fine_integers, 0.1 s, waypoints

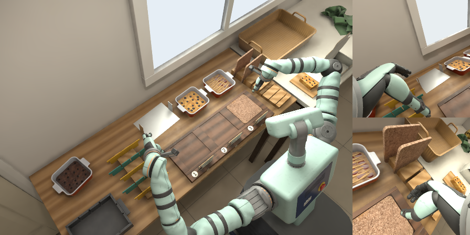R 515 -233 97, 2 44 -90, 23 -88 -42, 27, tips 13 20 104, 18 59 105, 4 59 105. L 531 391 233, 16 -45 -88, -98 0 -17, 81, tips 13 10 103, 18 -89 104, 3 -89 105. Base. Camera 97 646 1217, 41 -34 -85, -64 -77 0
51479,-23323,9660,-26756,-3058,-1011,2676,1275,1989,10433,1768,5903,10503,384,5946,10524,53084,39149,23261,19821,-20595,6612,8060,1269,1029,10332,1783,-8899,10428,340,-8948,10526,0,0,0

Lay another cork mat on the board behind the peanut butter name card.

53031,-24814,11294,-27316,-5935,-1665,2698,1292,1968,10431,1765,5919,10501,387,5962,10521,53098,39089,23274,19803,-20616,6611,8060,1267,1025,10334,1784,-8896,10429,340,-8945,10527,74,-38,-1
